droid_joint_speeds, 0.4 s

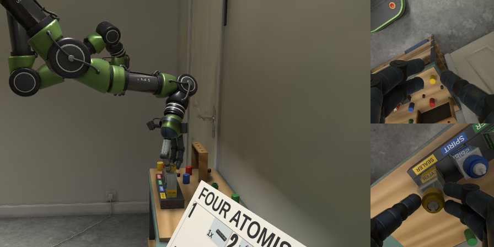R joints -19 33 50 -27 -113 -45, 587 -99 959, 0 0 -100, 51 86 0, 24, tips 0 -21 145, 12 21 146, -12 20 147. L joints 11 -3 132 -27 -96 -147, 424 341 1141, 0 0 -100, 58 82 0, 17, tips 0 18 145, 12 -17 147, -12 -16 146. Torso joints 815. Base. Camera 466 -1089 1251, 16 97 -16, 99 -15 3

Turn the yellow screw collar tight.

[-0.08, -0.24, 0.39, -0.41, 0.42, -0.98, 0.79, 0.000, -0.003, 0.000, 0.000, 0.002, 0.002, 0.000, 0.000, 0.000, 0.00, 0.00, 0.00, 0.00, 0.00, 0.00, 0.86, 0.000, 0.000, 0.000, 0.000, 0.000, 0.000, 0.000, 0.000, 0.000, 0.000, 0.000, 0.000, 0.000]
